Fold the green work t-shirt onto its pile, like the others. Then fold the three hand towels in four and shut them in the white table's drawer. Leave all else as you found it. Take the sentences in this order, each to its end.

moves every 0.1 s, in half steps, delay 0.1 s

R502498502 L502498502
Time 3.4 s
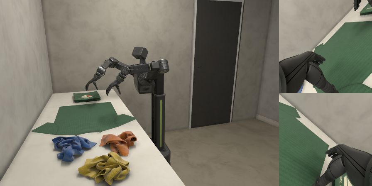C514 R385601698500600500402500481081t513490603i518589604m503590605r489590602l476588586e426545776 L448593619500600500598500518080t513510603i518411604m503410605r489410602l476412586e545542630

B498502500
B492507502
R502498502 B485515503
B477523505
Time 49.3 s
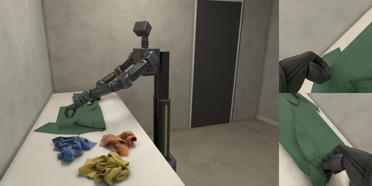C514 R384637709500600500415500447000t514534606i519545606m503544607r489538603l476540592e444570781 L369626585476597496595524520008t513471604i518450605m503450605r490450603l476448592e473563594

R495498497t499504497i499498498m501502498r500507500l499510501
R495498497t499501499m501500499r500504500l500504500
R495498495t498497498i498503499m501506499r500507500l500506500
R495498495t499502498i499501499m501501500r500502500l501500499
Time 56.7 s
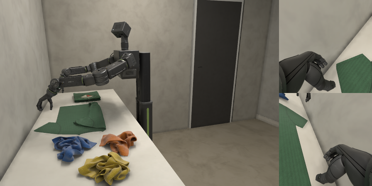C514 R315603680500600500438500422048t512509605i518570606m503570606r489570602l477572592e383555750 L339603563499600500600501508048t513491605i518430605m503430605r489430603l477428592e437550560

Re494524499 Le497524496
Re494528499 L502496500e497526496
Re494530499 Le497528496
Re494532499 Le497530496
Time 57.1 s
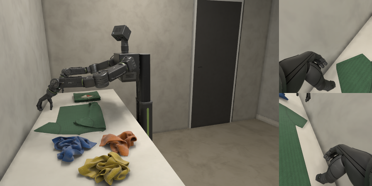C514 R314603681500600500438500422048t512509605i518570606m503570606r489570602l477572592e382559751 L339603563499600500600501508048t513491605i518430605m503430605r489430603l477428592e438554559

Re491532498 Le495532497
Re491532498 Le496534499
Re493532497 Le496534499
Re493532495 Le494532499
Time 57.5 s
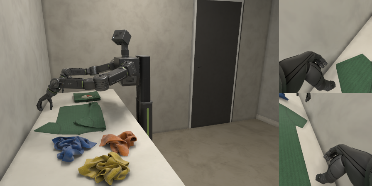C514 R314603680500600500438500422048t512509605i518570606m503570606r489570602l477572592e382564751 L339603563499600500600501508048t513491605i518430605m503430605r489430603l477428592e438559558

Re493532495 Le494532499
Re493532495 Le494532501
Re493532493 Le492532502
Re493530493 Le492530502
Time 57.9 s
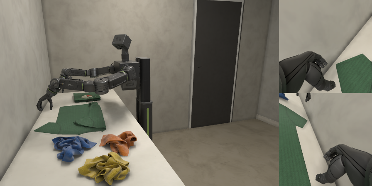C514 R314603681500600500438500422048t512509605i518570606m503570606r489570602l477572592e381570751 L339603563499600500600501509048t513491605i518430605m503430605r489430603l477428592e438564557

Re492532491 L502498502e492532502
Re492532491 Le493532503
Re492530491 Le491532504
Re492530491 Le491530504
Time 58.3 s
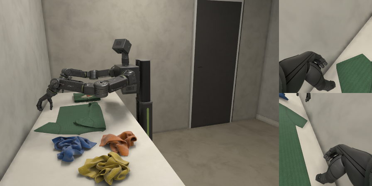C514 R314603681500600500438500422048t512509605i518570606m503570606r489570602l477572592e380575751 L339603563499600500600501509048t513491605i518430605m503430605r489430603l477428592e437569557

R502500500e494526491 L502500502e491528504
Re494522491 Le493522505
Re497516493 Le493516505
Re497512493 Le493512503
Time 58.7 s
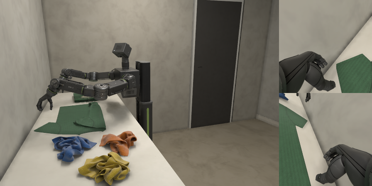C514 R314603680500600500438500422048t512509605i518570606m503570606r489570602l477572592e379579750 L339603563500600500600500508048t513491605i518430605m503430605r489430603l477428592e436574557

R502500502 L502500502
hold
hold
hold
R501506506500496500500 L496506503
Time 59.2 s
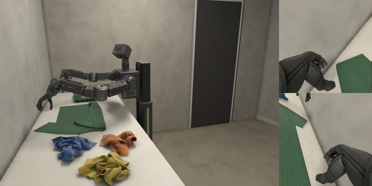C514 R314603680500600500438500422048t512509605i518570606m503570606r489570602l477572592e379581750 L339603563499600500600501509048t513491605i518430605m503430605r489430603l477428592e436575557

R498514511500490500500 L489514504500502500500l500499500
R495524517500482500500 L479526506
R492534522500474500500t500499500i500501500m500501500r500501500l500501500 L471534508500504500500t500501500i500499500m500499500r500499500
R489548527500466500500 L465546509500504500500
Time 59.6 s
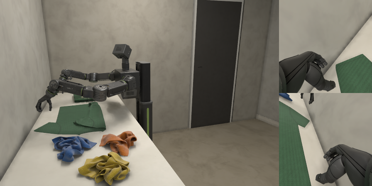C514 R314606682500600500443500418048t512509605i518570606m503570606r489570602l477572592e379582750 L337606563500600500600500508048t513491604i518430605m503430605r489430603l476427592e435576559

R489558529500460500500 L459556510500506500500i500499500l501499500
R491566526500456500500 L459566508500506500500
R494572522500456500500 L462572505500506500500
R497576515500458500500 L467576500500506500500
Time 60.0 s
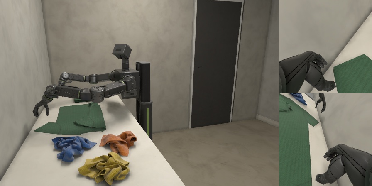C514 R312616687500600500463500407050t512508605i518571606m503571606r489571602l477573592e379585749 L330616565500600500600500504050t513492605i518429605m503429605r489429603l477426592e429579564

R500576508500460500500e494516471 L473578499498508502500
R503572504500464502500e490512469 L481572498498508502500
R503562504500470502500 L485566497498508502500
R502550502500478502500 L491550498
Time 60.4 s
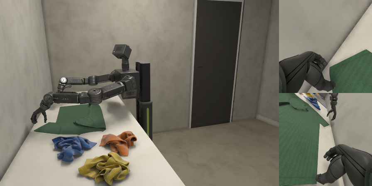C514 R311628688500600500485500401050t512508605i518571606m503571606r489571602l477573592e378589745 L325628564500600500600500500050t513492605i518429605m503429605r489429603l477426592e423585570

R502538502500484500500 L496540499500504500500
R502522500500490500500 L500522500
hold
hold
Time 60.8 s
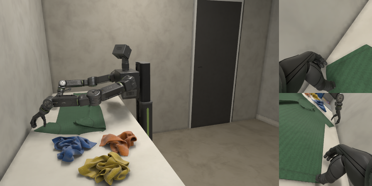C514 R311635688500600500494500400050t512508605i518571606m503571606r489571602l477573592e378591742 L324635564500600500600500497050t513492605i518429605m503429605r489429603l477426592e421588573

R504500501
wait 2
R506504499500498500500 L502504502
R508510500500496500500 L500510502
R510516500500494500500 L500516502
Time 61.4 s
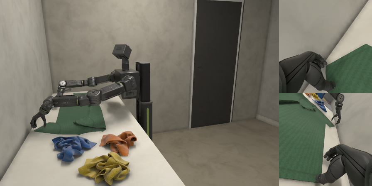C514 R311635688500600500494500400050t512508605i518571606m503571606r489571602l477573592e378591742 L324635564500600500600500497050t513492605i518429605m503429605r489429603l477426592e421588574

R510518500 L500518502
R512518500500494500500 L500518502
R512516500 L502516502
R510510500500496500500
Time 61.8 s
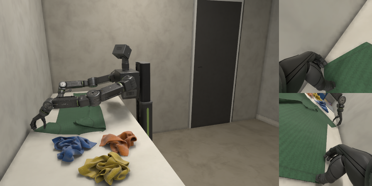C514 R312638688500600500497500400050t512508605i518571606m503571606r489571602l477573592e378593742 L323638564500600500600500497050t513492605i518429605m503429605r489429603l477426592e420589575

L504504501
hold
hold
hold
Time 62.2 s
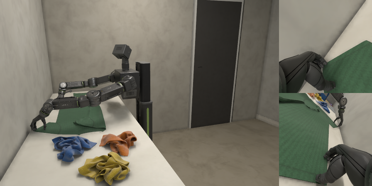C514 R313640688500600500499500400050t512508605i518571606m503571606r489571602l477573592e378594742 L323640564500600500600500497050t513492605i518429605m503429605r489429603l477426592e419590576

R502500500 L504500501
R502502500 L504502501
R502504500 L504504501
R504506501 L504506501
R504506501 L504506501
R502506502 L504506501
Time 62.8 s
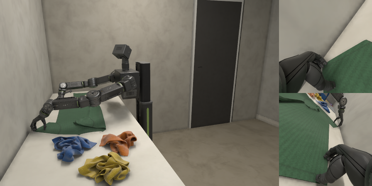C514 R313640688500600500499500400050t512508605i518571606m503571606r489571602l477573592e378594741 L323640564500600500600500497050t513492605i518429605m503429605r489429603l477426592e419590576

R502506500t501499500 Lt500501500
hold
Rt501504500i500498500m500498500r501496500l500496500 Lt500496500i500502500m500501500r500504500l500503500
R502504500t502516498i500492499m500496499r501494500l500494500 Lt500488499i500507500m500503500r500506500l500507500
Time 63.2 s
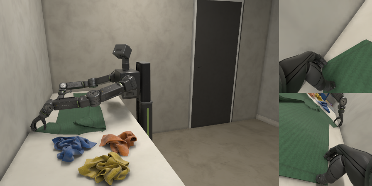C514 R313641688500600500499500400050t512508605i517571605m503570605r489571602l477573592e378594741 L323640564499600500600501497050t513492604i518429605m503429605r489429603l477426592e419590577

Rt502526495i500487498m500493498 Lt501479497i500511499m500505499
Rt502526494i500486498m500492498r500495500l500496500 Lt501479496i500511499m500506499r500504500l499504499
Rt501515497i500490499m500492500r500493500l500494500 L504504501t501482496i500511498m500508499r500505500l500505499
R502502498t500502500i500495500m500494500r500492500l500492500 L506504501t500494499i500507500r500507500l500506500
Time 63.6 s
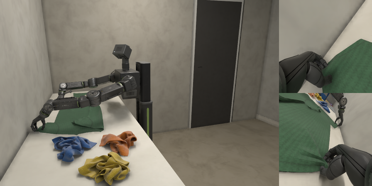C514 R313641688500600500499500400020t513529601i518560604m503564604r490565602l477567592e378594741 L323641564499600500600501498027t513476603i518438604m503434604r489435603l477434592e419590577

R504502497t500496502m500497501r500495500l500494500 L510504500t500500501i500504500m500504501r500505500l500504500
Rt499490503i500503501m500501501r500501500l500501500 Lt499508502i500498501m500500501r500500499l500499500
R502502498t499486503i500506501m500503501r500504500l500504500 L510504500t499513503i500495501m500499501r500497500l500497500
R501502496t499486503i500507502m500504501r500505500l500505500 L510504500t499513502i500495501m500498501r500496500l500497500
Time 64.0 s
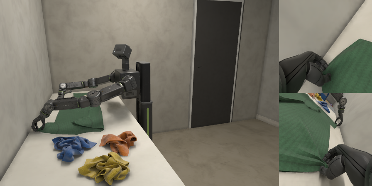C514 R313641687500600500499500400017t513528602i517556604m503559605r490559603l477561592e378594741 L324641564499600500600501497019t513472602i518442604m503439604r489440602l477438592e420590576

R501504496t499491502i500504501m500501501r500501500l500501500 Lt500509502i500497501m500501501r500499500l500501500
R501506496t500493501i500502501 L508506500t500506501r500501500l500501500
R502506498t500500501i501500500r500495500l500496500 L509506502t500502501r500504500l500504500
R502506498t501512498i500495499m500497499r500494500l500494500 Lt501485497i500507499m500503499r500506500l500505500
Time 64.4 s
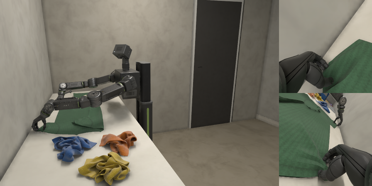C514 R313641687500600500499500400029t513519604i517560605m503561605r490562603l477563592e378594740 L324640564499600500600501497030t512482604i518439605m503439605r489438602l477437592e421591575

R502504498t502525492i500488497m500494498 L508506500t503470490i500515496m500507498
R501506496t504538483i499481494m500490497r500496500l500496499 L508504500t505460480i499522492m500511496l500503500
R501504496t505532482i499481493m500490496r500497500l500497499 Lt504471483i499518493m500510497r500503500l500503500
R503502495t504523486i499484494m500491497r500496500l500496500 L510502500t503479487i499516494m500508498r500504500l500504500
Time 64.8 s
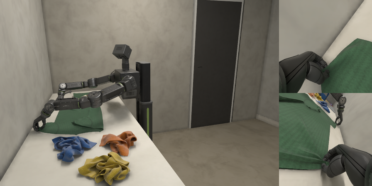C514 R313641686500600500499500400003t513538599i517552603m503554603r490555603l477557592e378594740 L325641564500600500600500497001t514460599i517448603m503446603r489444602l477442592e422591573

Rt504523486i500483493r500496500l500496500 Lt504480488i500517494r500504500l500504500
R503502495i500482494m501492498 L508504500t504479487i500518493m501507498r500504500l500504500
R503504495t504524485i499481493m501491497r500497500l500497500 Lt504478487i500520493m501508498r500503500l500503500
R503504495m500490497 L508506500t504478486r500503500l500503500
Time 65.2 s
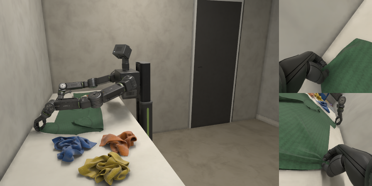C514 R313641685500600500499500400001t514539600i518552604m504553604r490551603l476553592e378594739 L326641564499600500600501497000t513459599i516447604m503448603r489449602l477447592e423591572

R501506496t504526484i500480492m500490497r500497500l500497500 L508506498t505477485i501521492m500509497
L508506498i503522492m500509497r500503500l500502500
R501504496t507526483m501490496 L508506498t505476484i502522491l500502500
R501506496t507527483i504479491m501489496r500498499l501499500 L508506500m501509496
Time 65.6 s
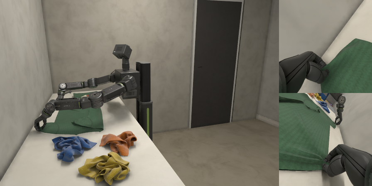C514 R313641685500600500499500400001t511539600i513552604m503552605r490548603l476550592e378594739 L327641564499600500600501497000t513460600i515448605m503449604r489452602l476450592e424592572

R501506496l501499500 Lt505475483i501523490m501510496r500502500l500502500
R501504496t507527482i503478491 L506506501
Rl500499500 Lt503475483
Rt506528482m500488495r500498500l500499500
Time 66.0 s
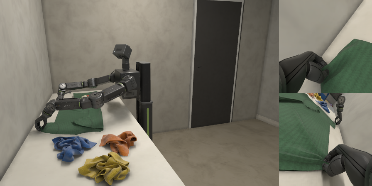C514 R313641684500600500499500400000t512539601i516551605m504552605r490547602l477549592e378594738 L327641564499600500600501497000t513460600i517448605m504450604r489454602l476452592e424592571

Ri499477490 Lt505474483i500523490
Rl500499500 Lm500510496r500501500l500501500
Rt505529481r500498500l500498500
Rm501487494
Ri497477489 Lt505474482i499524489
Lm501511495l501501500
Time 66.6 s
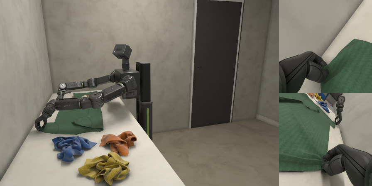C514 R313641684500600500499500400000t514539601i519551606m503552605r489546603l477546592e378594738 L327640564499600500600501497000t513459600i517448605m503450605r489454603l476453592e425592571

Rt505530480 Lr500501500
R502502502 L504498501498500500500
R502498502r500499500 L509486502
R505492503 L513468504499500504500t504473482
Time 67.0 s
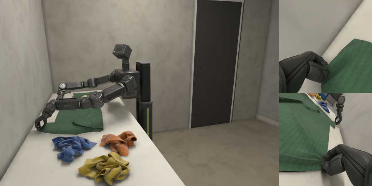C514 R313640684500600500499500400000t514539601i519551606m503552606r489546603l477546592e378594738 L327640564499600500600501498000t514459600i520449605m504450605r489455603l477454592e425592570

R507484503500502502500i497476489 L518450507499500506500
R511476504r500499499 L528434509500500510500
R513472506500504500500l500499500 L537426513500500512500i497525489
R516472507m501486494r500498500 L548424515501500514500r500501500l500501500
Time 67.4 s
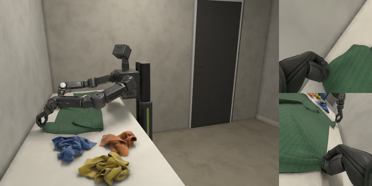C514 R314638684500600500498500400000t514539602i519551606m503552606r489545602l477546592e378594740 L330632565495600499600505498000t514459601i520448606m504450605r489455603l477454592e429590565

R518472507500504500500i497475488 L556426518501500516500t504473481
R520476506 L565434520501500516500i499526488m500512495
R522480506500504500500t505531479 L570444523501500518500
R522484508 L568456524501500516500t505472481
